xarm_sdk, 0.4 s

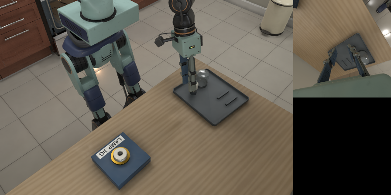R 506 12 110, 26 -3 -97, -85 46 -25, 43. Base. Camera 842 -527 729, -47 46 -75, 71 71 -1
arm.set_servo_cartesian([506.0, 12.1, 109.7, -165.7, 5.1, -116.9])
arm.set_gripper_position(265)
base.move(0.0, 0.0, 0.0)

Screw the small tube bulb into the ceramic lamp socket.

arm.set_servo_cartesian([501.8, 64.0, 99.3, -178.8, 0.0, -102.6])
base.move(-0.1, 0.2, 0.0)
